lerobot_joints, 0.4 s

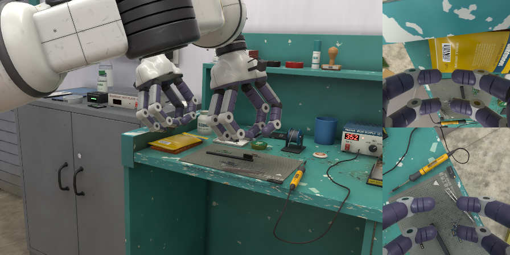R joints 113 33 -102 84 -90 100 43, 826 -365 87, 12 -30 -95, -99 -11 -9, 35, tips 29 -30 211, 29 30 211, -29 30 211, -29 -30 211. L joints 118 13 -106 93 -69 55 98, 707 -132 72, 17 -39 -90, 92 38 0, 15, tips 29 21 211, 29 -20 210, -29 -21 210, -29 20 210. Torso joints 368. Camera 240 -1140 354, 45 86 -24, 89 -46 2
{"right_j1.pos": 112.9, "right_j2.pos": 32.5, "right_j3.pos": -102.1, "right_j4.pos": 83.8, "right_j5.pos": -89.8, "right_j6.pos": 99.8, "right_j7.pos": 42.8, "right_grip.pos": 17, "right_thumb_x.pos": 29.5, "right_thumb_y.pos": -30.4, "right_thumb_z.pos": 210.9, "right_index_x.pos": 29.5, "right_index_y.pos": 30.0, "right_index_z.pos": 210.7, "right_middle_x.pos": -29.5, "right_middle_y.pos": 30.3, "right_middle_z.pos": 211.1, "right_ring_x.pos": -29.5, "right_ring_y.pos": -30.1, "right_ring_z.pos": 210.8, "left_j1.pos": 118.0, "left_j2.pos": 13.3, "left_j3.pos": -106.0, "left_j4.pos": 92.9, "left_j5.pos": -68.7, "left_j6.pos": 55.0, "left_j7.pos": 97.8, "left_grip.pos": 8, "left_thumb_x.pos": 29.5, "left_thumb_y.pos": 20.7, "left_thumb_z.pos": 210.5, "left_index_x.pos": 29.5, "left_index_y.pos": -20.2, "left_index_z.pos": 210.4, "left_middle_x.pos": -29.5, "left_middle_y.pos": -21.1, "left_middle_z.pos": 210.4, "left_ring_x.pos": -29.5, "left_ring_y.pos": 20.4, "left_ring_z.pos": 210.4, "t1.pos": 367.5}

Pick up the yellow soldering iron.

{"right_j1.pos": 112.2, "right_j2.pos": 34.7, "right_j3.pos": -101.7, "right_j4.pos": 79.2, "right_j5.pos": -87.2, "right_j6.pos": 97.5, "right_j7.pos": 52.3, "right_grip.pos": 17, "right_thumb_x.pos": 29.5, "right_thumb_y.pos": -29.9, "right_thumb_z.pos": 210.9, "right_index_x.pos": 29.5, "right_index_y.pos": 30.1, "right_index_z.pos": 210.6, "right_middle_x.pos": -29.5, "right_middle_y.pos": 30.5, "right_middle_z.pos": 211.0, "right_ring_x.pos": -29.5, "right_ring_y.pos": -30.2, "right_ring_z.pos": 211.1, "left_j1.pos": 118.0, "left_j2.pos": 13.3, "left_j3.pos": -105.9, "left_j4.pos": 92.8, "left_j5.pos": -68.7, "left_j6.pos": 55.1, "left_j7.pos": 97.8, "left_grip.pos": 8, "left_thumb_x.pos": 29.5, "left_thumb_y.pos": 20.5, "left_thumb_z.pos": 209.7, "left_index_x.pos": 29.5, "left_index_y.pos": -21.2, "left_index_z.pos": 210.5, "left_middle_x.pos": -29.5, "left_middle_y.pos": -21.4, "left_middle_z.pos": 210.6, "left_ring_x.pos": -29.5, "left_ring_y.pos": 21.2, "left_ring_z.pos": 210.6, "t1.pos": 367.3}
